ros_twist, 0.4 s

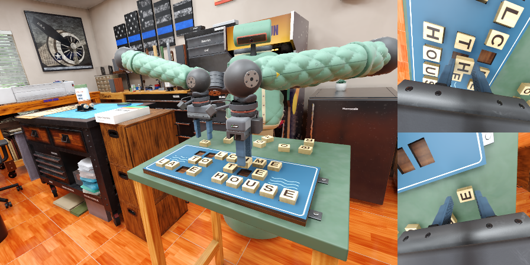R 658 -215 47, 0 1 -100, -46 -89 -1, 46. L 883 -57 56, -1 0 -100, -94 35 1, 35. Base. Camera 1390 -46 297, -92 -24 -30, -22 97 -10

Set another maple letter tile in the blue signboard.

right_twist: {linear: {x: -0.014, y: 0.000, z: -0.002}, angular: {x: 0.00, y: -0.02, z: 0.08}}
right_gripper: {position: 0.046}
left_twist: {linear: {x: 0.018, y: -0.001, z: -0.006}, angular: {x: 0.00, y: -0.01, z: -0.08}}
left_gripper: {position: 0.024}
cmd_vel: {linear: {x: 0.000, y: 0.000}, angular: {z: 0.000}}
